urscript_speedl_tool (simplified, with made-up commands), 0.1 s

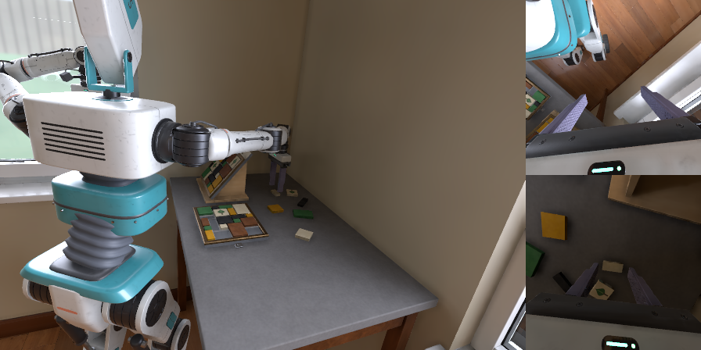R 109 507 1229, 0 100 0, -43 0 90, 70. L -579 276 1019, 0 100 0, -97 0 24, 128. Base. Camera 548, 3 35 94, 100 -9 0

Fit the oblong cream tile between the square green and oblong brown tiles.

right: speedl(in_tool([0.000, -0.001, 0.051, 0.00, 0.00, 0.00]), a=5)
right: rq_move(115)
left: speedl(in_tool([0.000, 0.000, 0.000, 0.00, 0.00, 0.00]), a=5)
left: rq_move(0)
set_base([0.000, 0.000, 0.00])
